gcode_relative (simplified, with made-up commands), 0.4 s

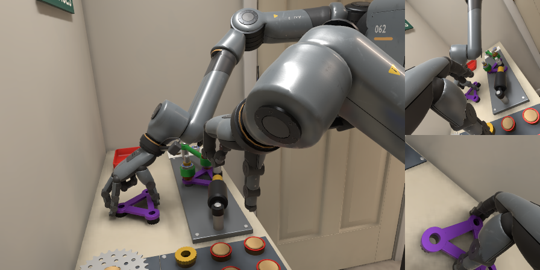R 710 -64 23, 0 0 -100, 99 13 0, 85, tips 17 -4 124, 28 98 126, 6 96 125, -13 42 57. L 517 165 190, 9 -33 -94, -25 91 -34, 96, tips 17 13 122, 29 -106 123, 6 -107 125, -13 -40 67. Base. Camera 602 583 395, -9 -95 -31, -99 12 -5

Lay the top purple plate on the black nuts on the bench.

T1 G91 G1 X-0.9 Y0.6 Z-0.3 A0.0 B0.0 C0.0 S70.0
T1 M100 (thumb) -1.5 -17.1 -1.0
T1 M100 (index) -0.1 4.7 -0.7
T1 M100 (middle) 0.0 6.9 0.1
T1 M100 (ring) -0.2 1.8 -0.4
